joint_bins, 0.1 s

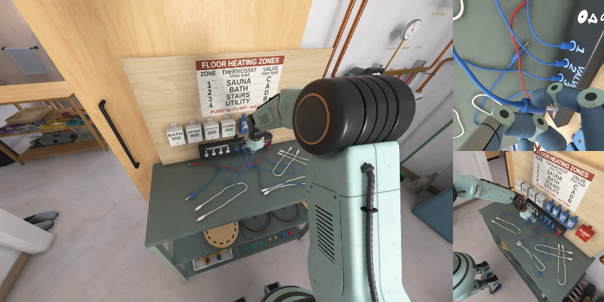R joints 8 22 99 -12 29 27, 577 -107 171, 38 -17 -91, 83 -38 41, 20, tips 0 27 100, 13 4 134, -13 3 134. Torso joints 277. Base. Camera 52 186 685, 72 -21 -66, -28 -96 0

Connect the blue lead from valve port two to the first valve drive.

132 136 113 147 136 92 10 128 128 128 128 128 128 128 128 128 128 128 128 128
